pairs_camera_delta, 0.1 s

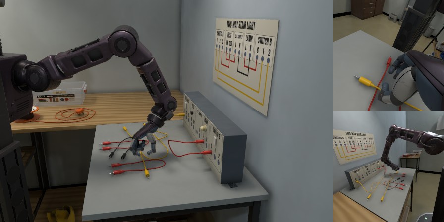R -78 155 956, 8 100 -4, -97 7 -22, 12, tips 15 22 90, 14 57 92, 5 37 62, -9 34 55, -18 33 50. Base. Camera 1309, 0 -95 -32

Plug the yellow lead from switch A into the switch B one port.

position x=+1 y=+5 z=-2 rotation rx=+0.0 ry=-0.1 rz=-0.1 grip=+1 thumb thumb_x=+0 thumb_y=+0 thumb_z=+0 middle middle_x=+0 middle_y=+0 middle_z=+0 ring ring_x=+0 ring_y=+0 ring_z=+0 little little_x=+0 little_y=+0 little_z=+0 | base forward=+0 left=+0 turn_left=+0.0
